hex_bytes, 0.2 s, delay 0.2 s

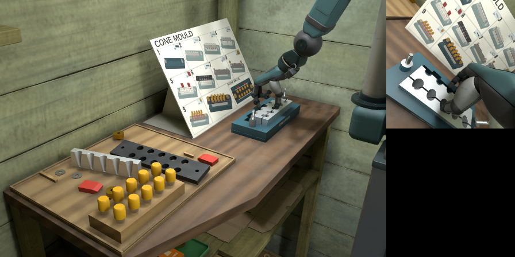R 230 462 1101, 8 100 1, -79 6 61, 26, tips 15 17 124, 15 73 125, 7 43 74. Base. Camera 515, 0 44 90, 100 -1 0

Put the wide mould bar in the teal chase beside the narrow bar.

7E97EC6DD800800800FFF8169347A38236EC7A38007FF7E8800800800
